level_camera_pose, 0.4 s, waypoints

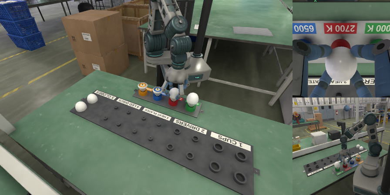R 138 498 603, 0 100 -1, 28 -1 -96, 52, tips 0 -36 157, 36 0 156, 0 35 157, -35 0 156. Base. Camera 575, -2 66 75, 100 3 0
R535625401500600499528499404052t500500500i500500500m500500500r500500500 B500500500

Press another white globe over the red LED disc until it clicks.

R534623401500600500529500404038t500515495i479500492m500477491r521500492
